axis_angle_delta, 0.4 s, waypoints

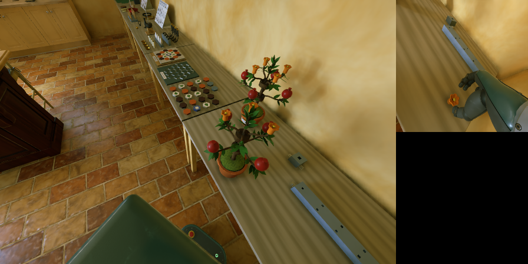R 189 -459 898, 1 2 -100, 100 -7 1, 49, tips 15 15 125, 24 79 125, 6 79 125, -10 40 66, -22 39 60. Base. Camera 111 37 1595, 51 34 -79, 56 -83 0

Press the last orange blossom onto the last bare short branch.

position: -0.2 -0.4 -1.9; rotation: -0.70 0.67 -0.24 1.2; gripper: 4.9; thumb: 0.0 0.0 0.0; index: 0.0 -0.1 0.0; middle: 0.0 -0.1 -0.1; ring: 0.0 0.0 0.0; little: 0.0 -0.1 0.0
base: 0.0 0.0 0.0
